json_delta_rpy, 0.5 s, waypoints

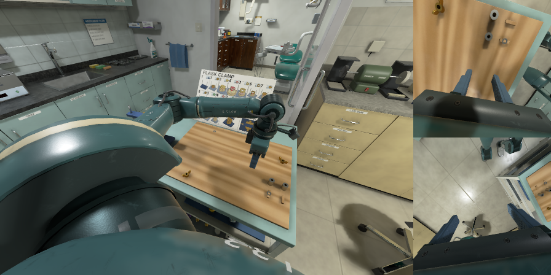R 384 -244 326, 0 0 -100, 0 100 0, 110. L 439 224 114, -1 0 -100, -90 -43 1, 46. Base. Head 50 40. Camera 83 65 516, 49 59 -65, 77 -64 0

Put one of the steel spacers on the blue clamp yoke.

{"right": {"position": {"x": 0.0, "y": -0.1, "z": -0.1}}, "left": {"position": {"x": 56.0, "y": -119.2, "z": -47.0}, "rotation": {"roll": -0.5, "pitch": -0.3, "yaw": -1.2}}, "base": {"forward": 0.1, "left": -0.1, "turn_left": 0.0}}
